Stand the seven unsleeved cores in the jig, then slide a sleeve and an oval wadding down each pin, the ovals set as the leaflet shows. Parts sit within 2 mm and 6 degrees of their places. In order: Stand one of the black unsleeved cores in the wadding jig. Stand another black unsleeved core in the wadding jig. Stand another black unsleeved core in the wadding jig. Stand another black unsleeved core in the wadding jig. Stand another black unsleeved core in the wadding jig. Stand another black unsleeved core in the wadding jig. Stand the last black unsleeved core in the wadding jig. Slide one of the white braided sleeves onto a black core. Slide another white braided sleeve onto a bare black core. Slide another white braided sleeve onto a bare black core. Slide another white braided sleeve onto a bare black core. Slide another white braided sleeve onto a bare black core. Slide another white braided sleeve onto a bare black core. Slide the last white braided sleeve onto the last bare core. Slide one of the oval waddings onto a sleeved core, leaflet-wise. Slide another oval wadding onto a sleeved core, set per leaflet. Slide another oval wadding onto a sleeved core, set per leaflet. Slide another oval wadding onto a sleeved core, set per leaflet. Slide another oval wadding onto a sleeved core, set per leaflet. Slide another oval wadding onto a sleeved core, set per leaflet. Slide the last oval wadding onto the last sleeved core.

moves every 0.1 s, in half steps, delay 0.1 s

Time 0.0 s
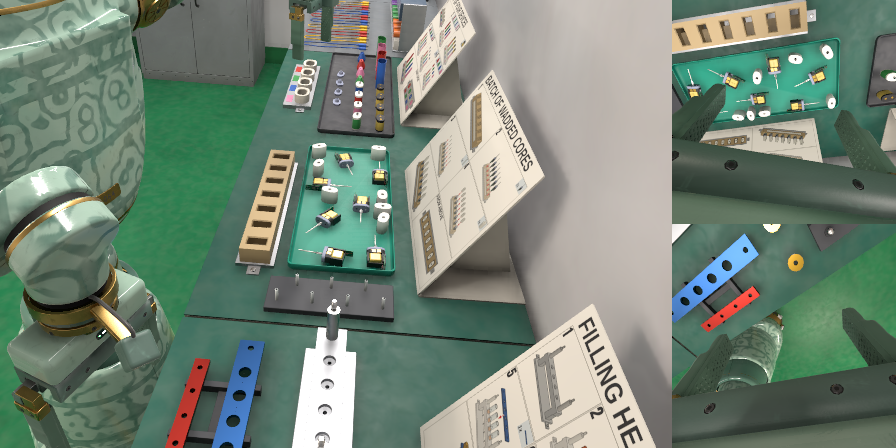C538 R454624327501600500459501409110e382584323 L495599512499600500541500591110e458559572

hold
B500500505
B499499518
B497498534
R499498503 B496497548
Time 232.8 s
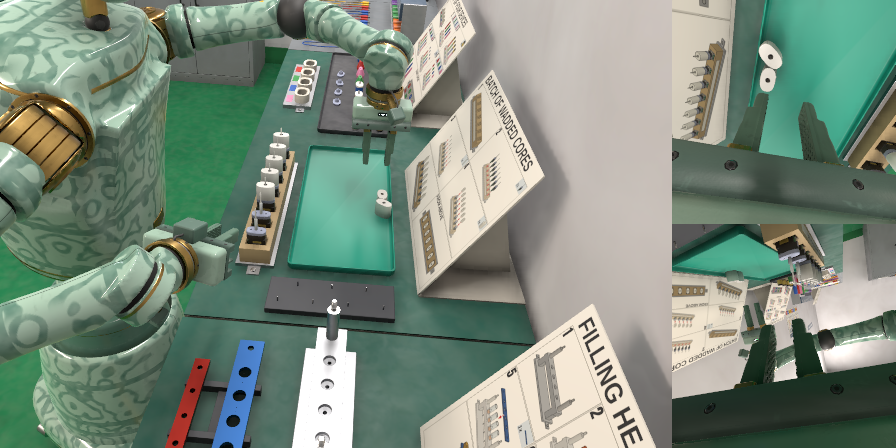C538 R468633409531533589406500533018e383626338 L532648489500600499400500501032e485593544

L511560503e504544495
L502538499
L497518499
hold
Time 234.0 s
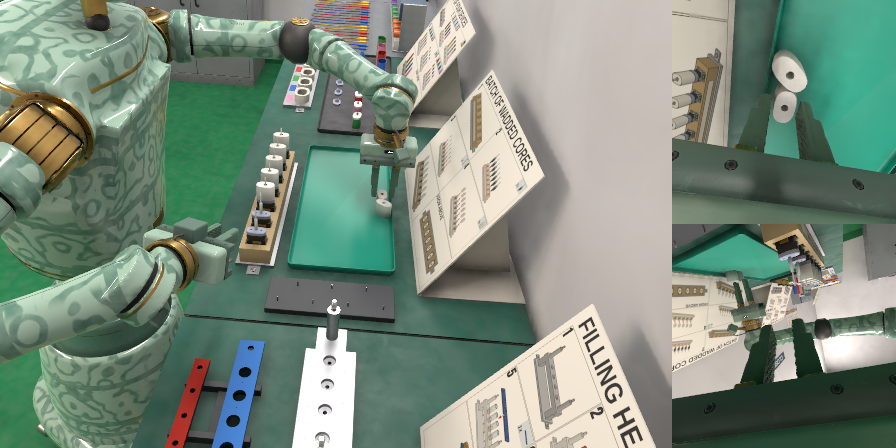C538 R468633409531533589406500533018e383626338 L536668490500600500400500504026e486605542

hold
L498502501500498500497
L500500500500496500500
L500500500500496500500
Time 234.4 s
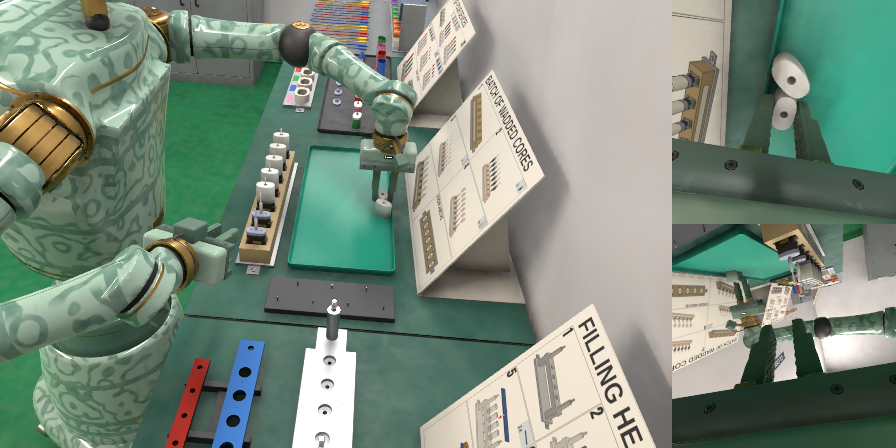C538 R468633409531533589406500533018e383626338 L536670490500600500400500503021e486607541

hold
hold
L498486501
L498470501
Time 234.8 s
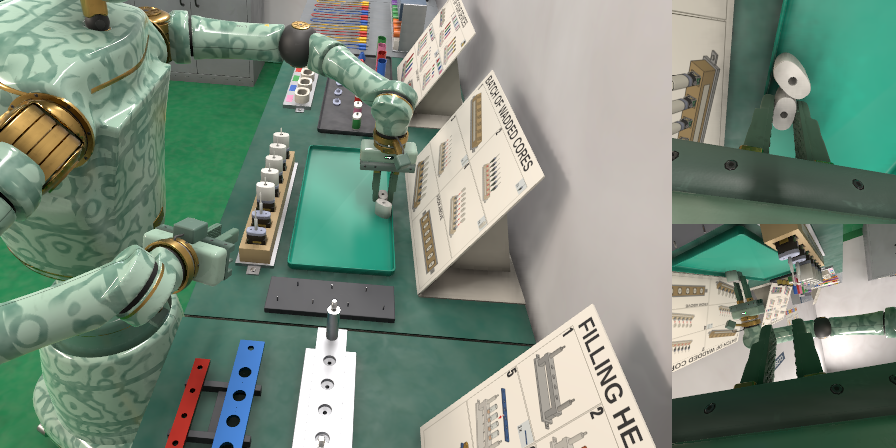C538 R468633409531533589406500533018e383626338 L536670490500600500400500501020e486607541

L497446499
L497424499500498500500
L488410495500492500500
L476406490500486500500
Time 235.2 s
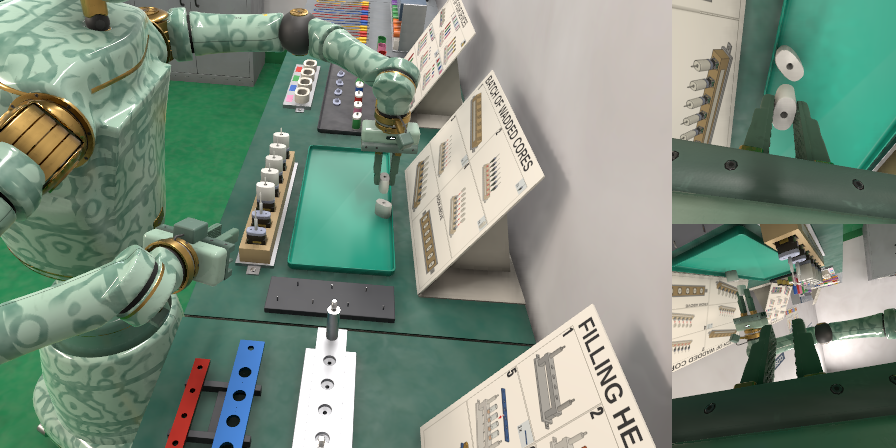C538 R468633409531533589406500533018e383626338 L536657490500600500400500500020e486600542

L459416479500472500500
L442430470500458500500
L431456465501450502500
L426478461501446502500
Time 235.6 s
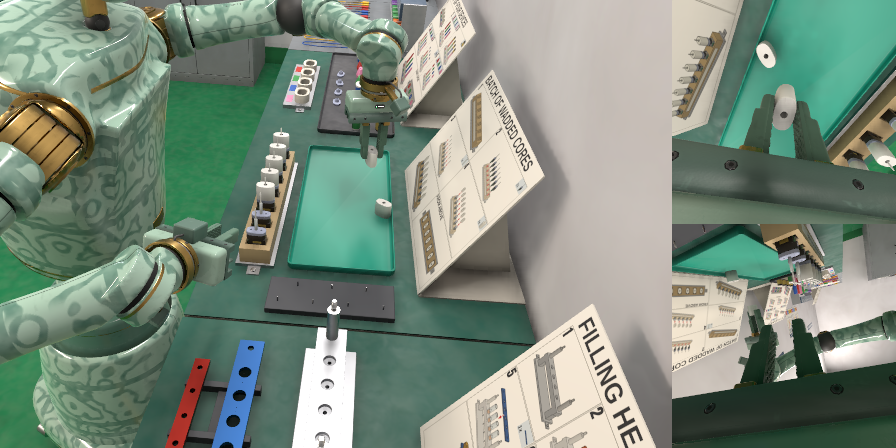C538 R468633409531533589406500533018e383626338 L526640484501600500403501476020e485590544

L424492458500444500500e503514494
L422498459500444500500
L422500459498444501500
L422502459499444503500
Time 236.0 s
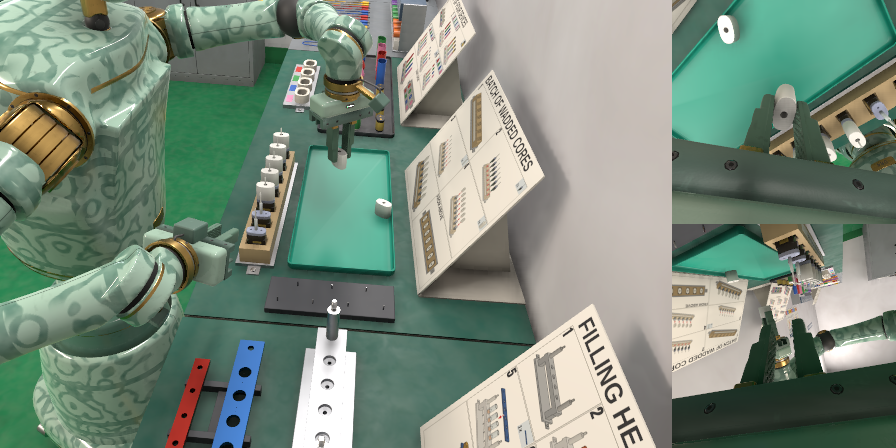C538 R468633409531533589406500533018e383626338 L509638475501600500422501438020e485591543

L422500459501444502500
L423500460500446500500
L423500460498446501500
L425500459498444501500
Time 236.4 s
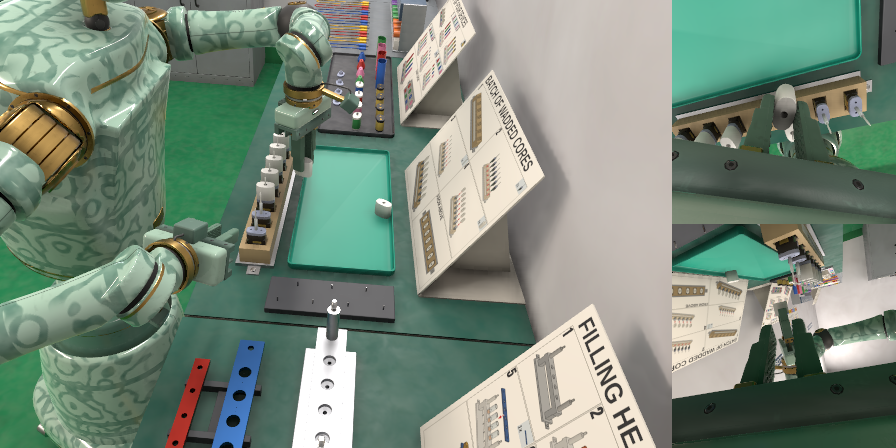C538 R468633409531533589406500533018e383626338 L493638465501600500453501411020e486595537

L430500461498448501500
L438500466499454503500
L453498478501466502500e500520468
L472498486500480500500
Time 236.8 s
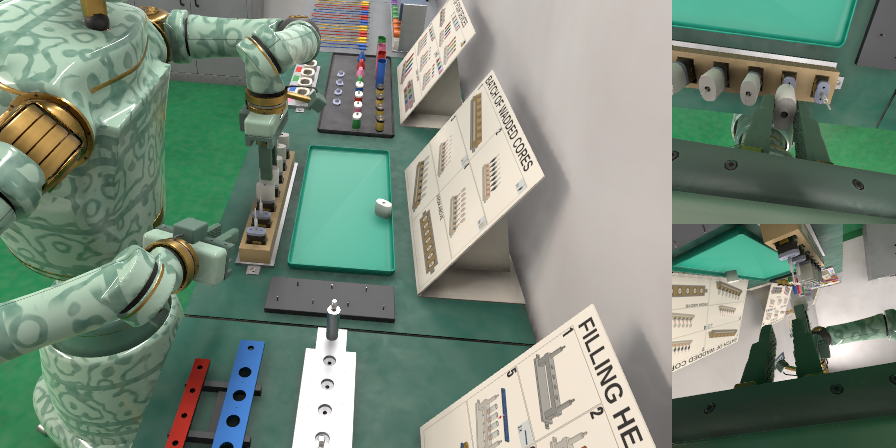C538 R468633409531533589406500533018e383626338 L478638457500600500489500401020e487599528

L487500493500490500500
hold
hold
L498510501
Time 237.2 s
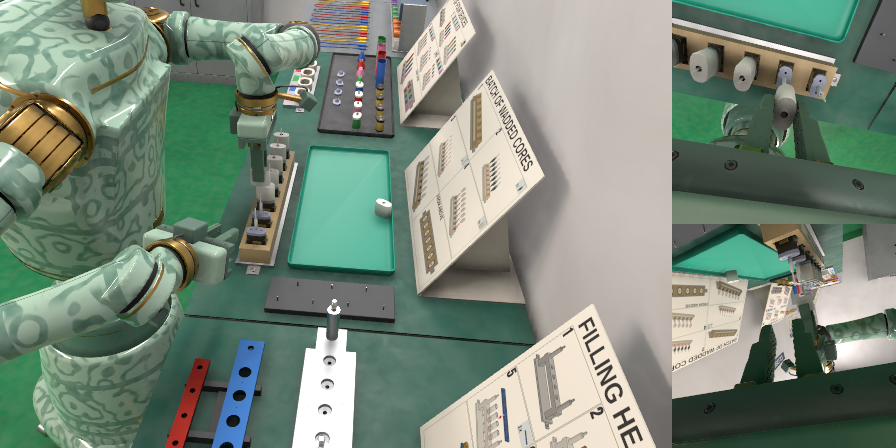C538 R468633409531533589406500533018e383626338 L476638456500600500495500400020e487601525

L497522499500502500500
L497536499
L497544499498502501500
L498538501
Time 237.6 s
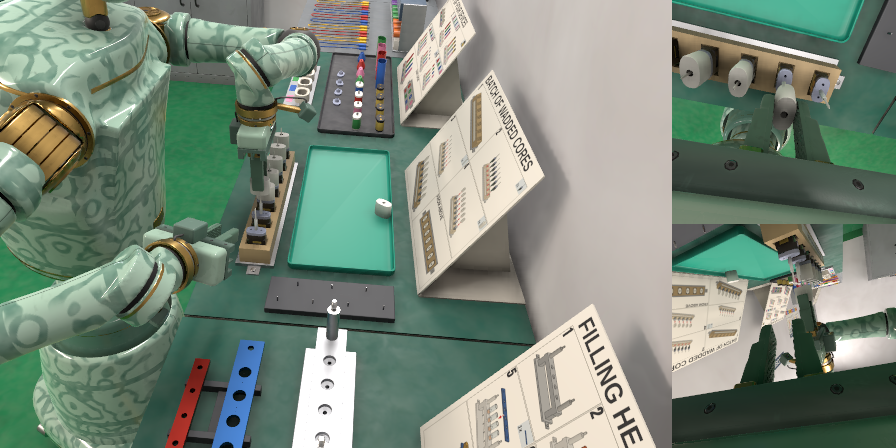C538 R468633409531533589406500533018e383626338 L475644456500600500494500400020e487604525

L500526500500500500506
L500516500
L500510500
L500512500
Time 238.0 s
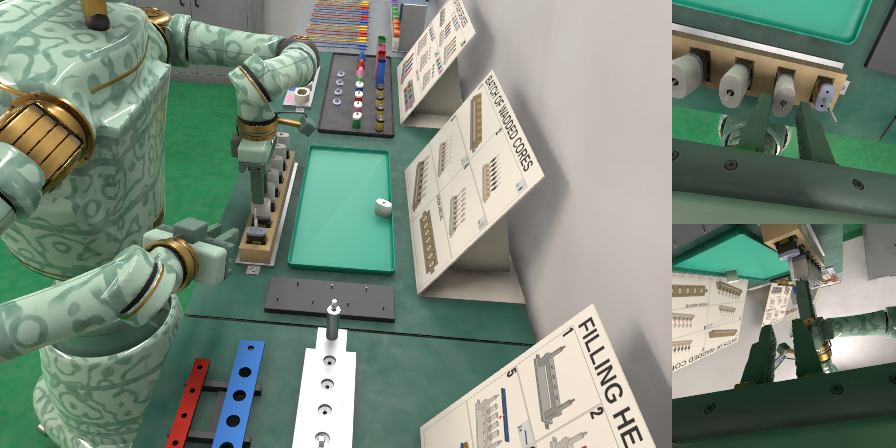C538 R468633409531533589406500533018e383626338 L475650456500600500494500400026e487609525

L498514501
L498514501
L500514500
L500512500
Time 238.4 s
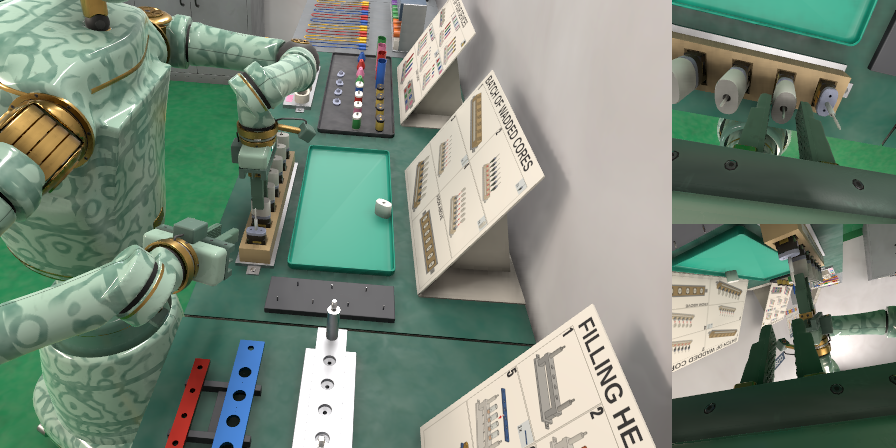C538 R468633409531533589406500533018e383626338 L475653456500600500494500400026e487611526

L500508500
hold
hold
hold
L498486501
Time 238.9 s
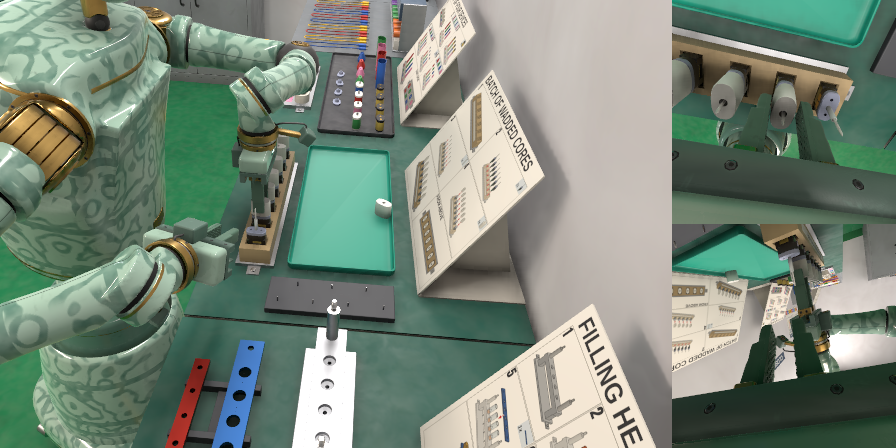C538 R468633409531533589406500533018e383626338 L476655456500600500494500400026e487612526

L498470501500500500520
L501452502500502500500
L505444504500508500500
L518460508500520500500
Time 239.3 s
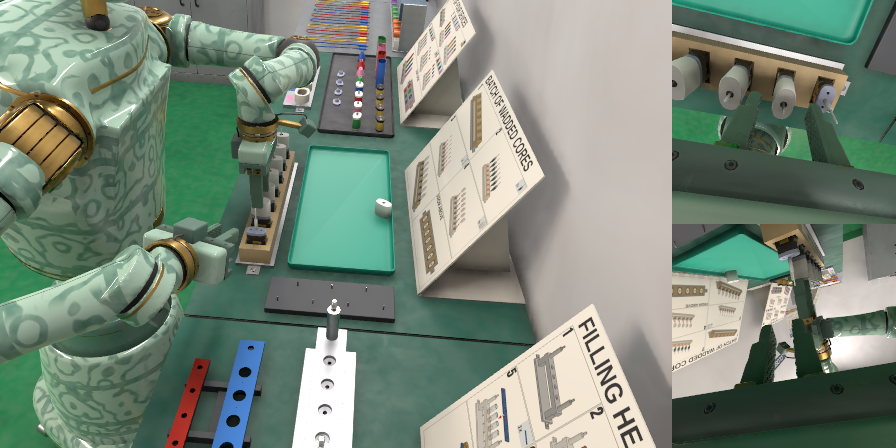C538 R468633409531533589406500533018e383626338 L476649456500600500493500400046e487608526

L533482514500532500500
L545496519500544500500
L551498522500554500500e500484530
L555498525500558500500e499484528
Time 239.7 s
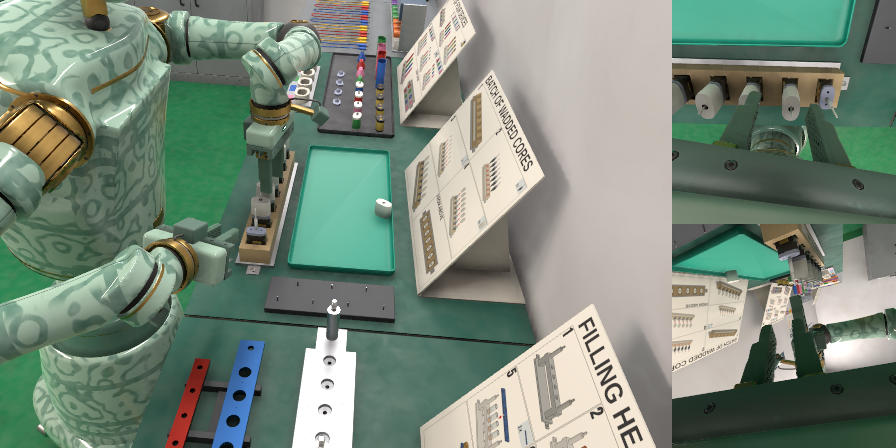C538 R468633409531533589406500533018e383626338 L482643459500600500471500404046e487601529

L556500524502558499500e498480526
L556500524501558497500e498480522
L556498524499558498500
L556498524500560500500
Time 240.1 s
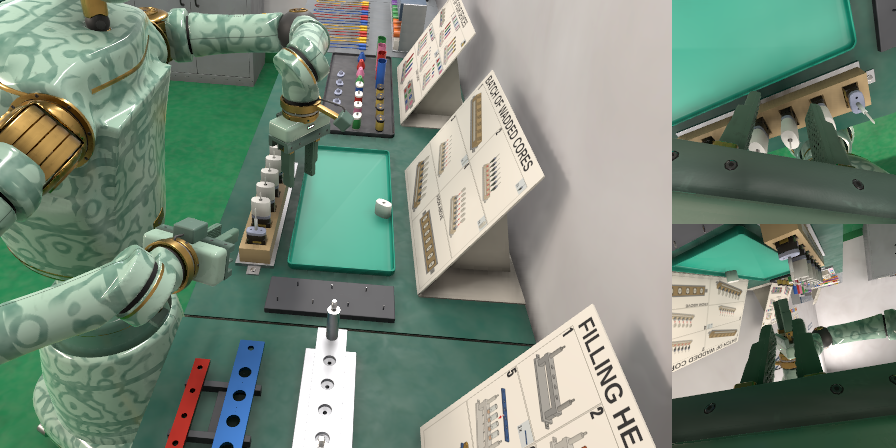C538 R468633409531533589406500533018e383626338 L495643464500600500433500426046e487597535

L556498524500560500500
L556500522500558500500
L556500522499558498500
L556498524499558498500
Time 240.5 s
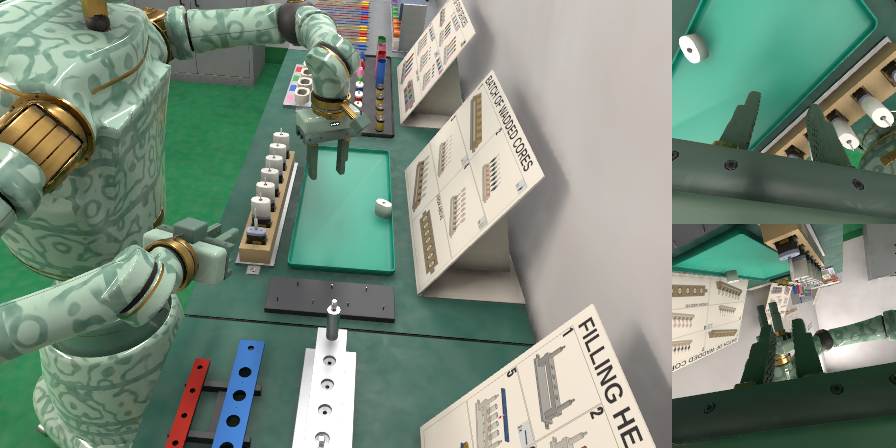C538 R468633409531533589406500533018e383626338 L507643469499600500407499463046e486593538

L556498524500558500500
L556500524500560500500
L556498522499560498500
L556498524499558498500
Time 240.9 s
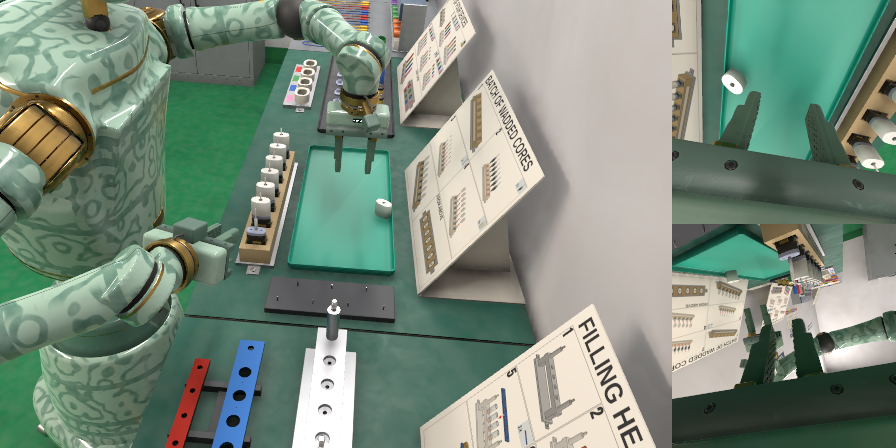C538 R468633409531533589406500533018e383626338 L520643475499600500400499506046e486590538

L556504522501558497500
L552520519501554497500
L544538517500546500500
L530562513500532500500
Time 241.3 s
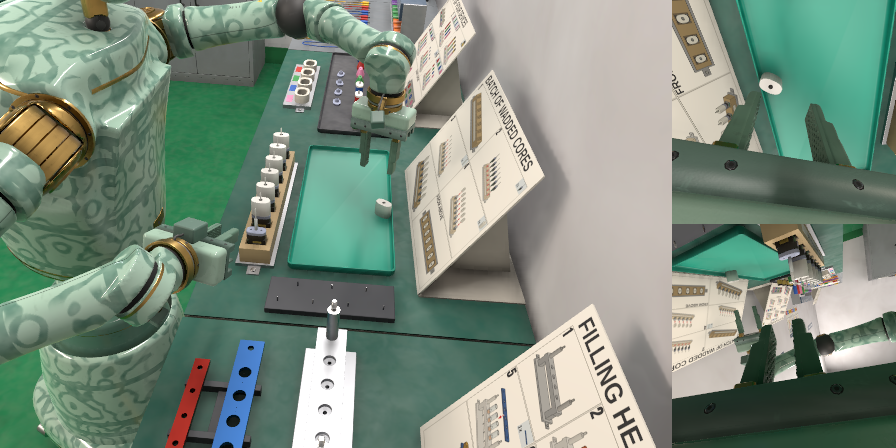C538 R468633409531533589406500533018e383626338 L532645480500600500412500547046e486590535

L517576506499518498500
L506562503499508498500
L501540502
L500518500
